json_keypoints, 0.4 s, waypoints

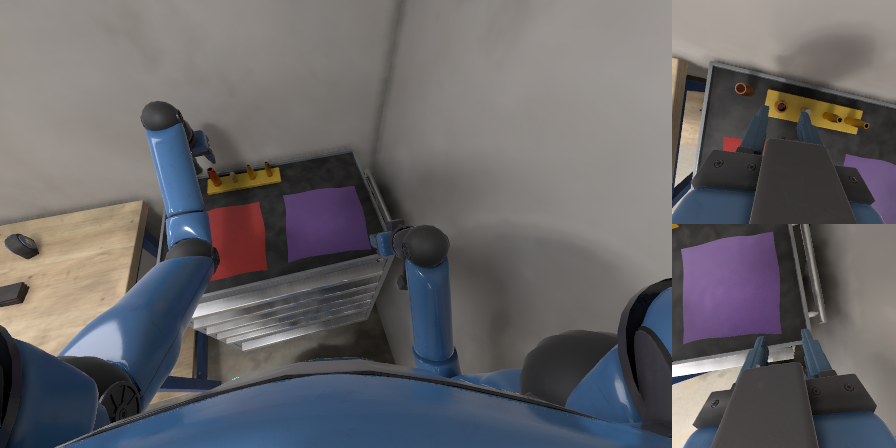R 434 -144 1069, 56 11 -82, 19 -98 0, 49. L 712 372 1099, 41 9 -91, 24 -97 2, 42. Base. Camera 101 -3 1657, 54 -3 -84, -5 -100 0
{"right": {"points": [367.0, -157.5, 1167.4, 426.9, -110.1, 1068.7, 440.3, -177.7, 1068.4]}, "left": {"points": [662.8, 361.4, 1207.8, 719.5, 341.5, 1099.3, 704.6, 402.0, 1098.3]}, "base": [0.0, 0.0, 0.000]}

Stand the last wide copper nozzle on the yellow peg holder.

{"right": {"points": [366.5, -157.8, 1167.6, 426.4, -110.4, 1068.8, 439.8, -178.0, 1068.6]}, "left": {"points": [671.4, 438.8, 1177.1, 722.7, 418.7, 1064.2, 696.2, 487.7, 1064.1]}, "base": [-0.1, 0.0, 0.000]}
